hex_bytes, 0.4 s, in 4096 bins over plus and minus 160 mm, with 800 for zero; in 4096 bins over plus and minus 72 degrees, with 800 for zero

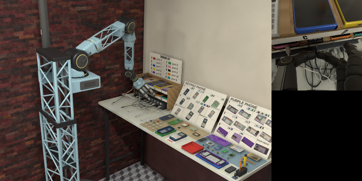R 110 964 2592, 56 79 23, 42 -3 -91, 0, tips 0 -15 159, 30 95 176, 0 8 161, -30 95 176. Camera 1063, 0 34 94, 100 -1 0

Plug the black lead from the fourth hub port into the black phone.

8077FF80985880578AFFF800800800800800800800800800800800800
